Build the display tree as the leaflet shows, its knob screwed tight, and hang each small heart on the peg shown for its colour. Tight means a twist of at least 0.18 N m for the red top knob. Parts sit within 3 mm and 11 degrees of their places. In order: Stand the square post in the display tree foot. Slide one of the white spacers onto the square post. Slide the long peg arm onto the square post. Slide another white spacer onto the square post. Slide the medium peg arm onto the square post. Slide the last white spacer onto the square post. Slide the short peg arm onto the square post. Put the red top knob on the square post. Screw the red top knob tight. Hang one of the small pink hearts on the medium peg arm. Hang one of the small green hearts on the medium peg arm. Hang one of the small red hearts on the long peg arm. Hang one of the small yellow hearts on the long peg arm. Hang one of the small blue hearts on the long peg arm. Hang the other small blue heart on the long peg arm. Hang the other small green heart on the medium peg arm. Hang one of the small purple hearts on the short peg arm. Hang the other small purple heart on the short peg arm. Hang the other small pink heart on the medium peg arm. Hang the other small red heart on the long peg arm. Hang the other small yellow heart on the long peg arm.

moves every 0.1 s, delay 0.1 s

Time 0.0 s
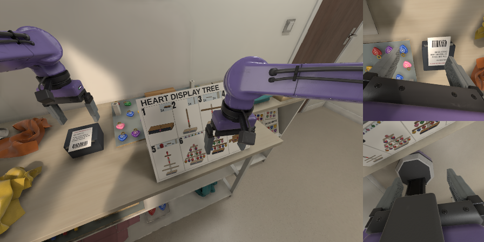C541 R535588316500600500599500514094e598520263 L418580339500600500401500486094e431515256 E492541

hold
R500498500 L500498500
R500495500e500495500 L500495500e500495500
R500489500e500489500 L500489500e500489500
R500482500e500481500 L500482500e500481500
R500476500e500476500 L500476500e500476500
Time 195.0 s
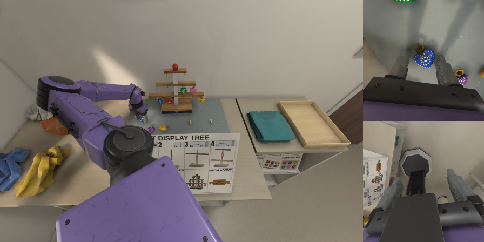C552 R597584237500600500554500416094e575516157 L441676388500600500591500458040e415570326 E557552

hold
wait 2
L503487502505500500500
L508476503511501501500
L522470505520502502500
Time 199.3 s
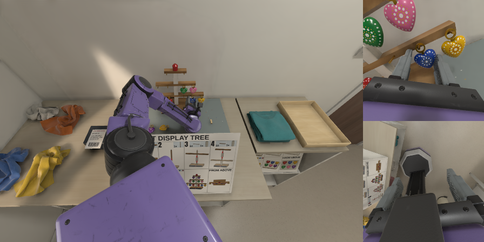C552 R597584237500600500554500416094e575516157 L519656414502508600581558493046e462589354 E557552

L500501466495500494500
L495502464490500487500
L485502468483499477500
L474502473477497470500
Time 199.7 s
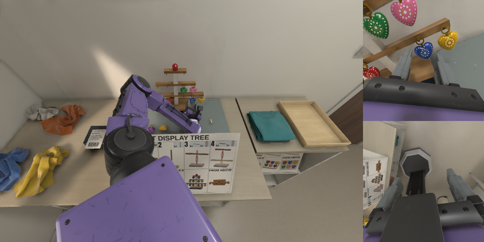C552 R597584237500600500554500416094e574516157 L518657403504515599586550489046e457587353 E557552

L464501479474495467500
L460501482474493468500
L458501484476492471500
L457501485477491474500e442477464
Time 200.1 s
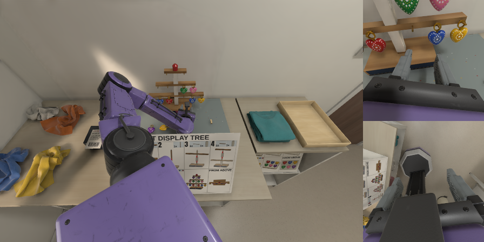C552 R597584237500600500554500416094e575516157 L507657396508540591598513486046e436580346 E557552

L457501486478490476500e447477459
L456501487478490478500e452478456
L456501489479489480500
L455500491479488481500
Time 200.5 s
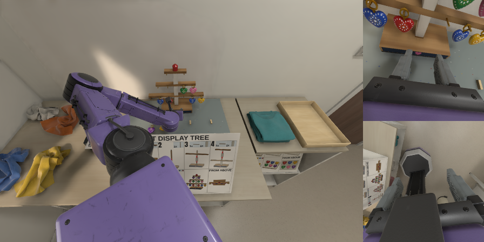C552 R597584237500600500554500416094e575516157 L492658391512560579598483498046e419573332 E557552

L456500495479487482500
L455500498479486483500
L456499502479485484500e485478470
L456499505479485485500e493472480
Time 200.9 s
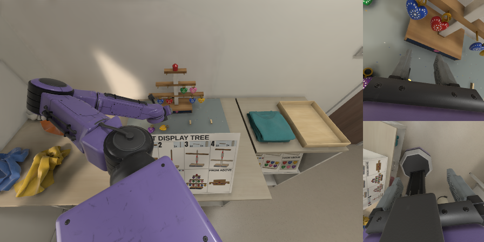C552 R597584237500600500554500416094e575516157 L477658390515574565592465519046e410567318 E557552

L457498509479484486500e501469491
L458498512479483487500e507469500
L460498516478482488500e511475508
L461498519478482489500
